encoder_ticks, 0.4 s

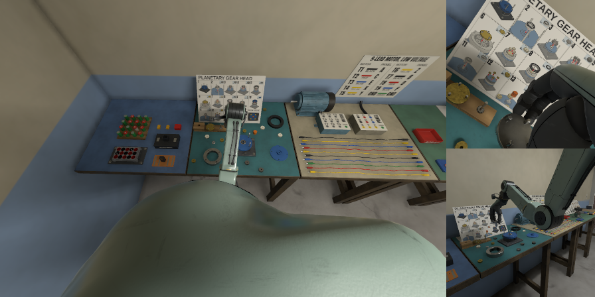R joints 27 19 101 4 -82 -5, 632 -247 1057, 1 0 -100, 93 -37 1, 50, tips 20 22 149, 31 91 150, 8 90 150, -13 51 68. Torso joints 808. Base. Camera 94 -23 1772, 48 -17 -86, -33 -94 0
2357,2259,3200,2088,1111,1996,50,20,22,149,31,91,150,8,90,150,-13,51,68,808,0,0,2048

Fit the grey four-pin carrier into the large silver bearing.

2450,2202,3227,2093,1138,1985,36,20,39,146,30,82,148,8,80,147,-13,51,68,808,0,0,2048
